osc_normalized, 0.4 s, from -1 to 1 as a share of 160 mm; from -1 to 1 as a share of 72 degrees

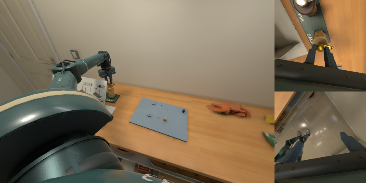R 387 -551 1251, 0 1 -100, 0 -100 -1, 110. L 382 695 1034, 2 1 -100, 100 -4 2, 23. Base. Head 47 37. Camera 85 58 1446, 55 59 -60, 73 -68 0

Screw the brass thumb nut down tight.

[0.001, 0.001, 0.001, 0.000, 0.000, 0.000, -1.00, 0.003, 0.005, -0.001, 0.004, -0.003, -0.611, 0.76, 0.000, 0.000, 0.000, 0.000, 0.000]
